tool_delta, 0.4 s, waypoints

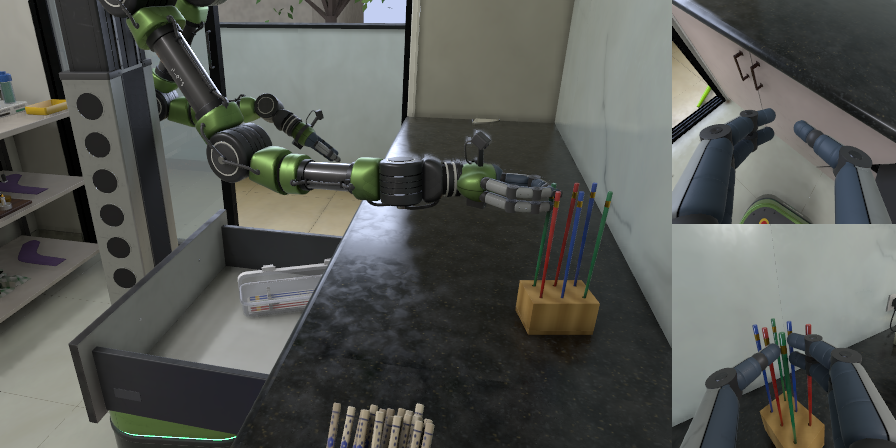R 323 305 760, 76 -3 -65, -65 3 -76, 8, tips 0 -13 146, 12 12 146, -12 12 147. L -12 480 1533, 72 65 27, 35 0 -94, 20, tips 0 20 145, 12 -18 147, -12 -18 147. Base. Camera 727, 0 42 91, 100 1 0

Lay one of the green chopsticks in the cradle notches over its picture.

R500500500500500500492t500504499i500497499m500497499 L500500500500500500499t500500500i500500500m500500500 B500500500
